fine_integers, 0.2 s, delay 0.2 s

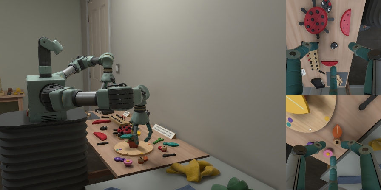R 434 -297 112, 0 0 -100, 16 -99 0, 42, tips 0 -29 146, 25 15 146, -25 14 146. L 426 201 266, 0 0 -100, -84 -55 0, 81, tips 0 48 147, 42 -24 146, -42 -24 147. Base. Camera -71 -1409 549, 42 89 -17, 91 -42 1
43383,-29657,11237,-31284,-2516,-81,4225,0,-2904,14641,2519,1491,14637,-2537,1417,14644,42614,20123,26625,-27603,14949,-10,8087,0,4844,14662,4165,-2417,14648,-4223,-2426,14652,0,0,0

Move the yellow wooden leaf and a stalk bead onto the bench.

44821,-22571,20805,-31353,-1839,16,4147,0,-2941,14684,2534,1487,14670,-2564,1448,14706,42648,20137,26601,-27616,14958,-16,8105,0,4833,14658,4168,-2409,14658,-4267,-2410,14658,-4,-9,1
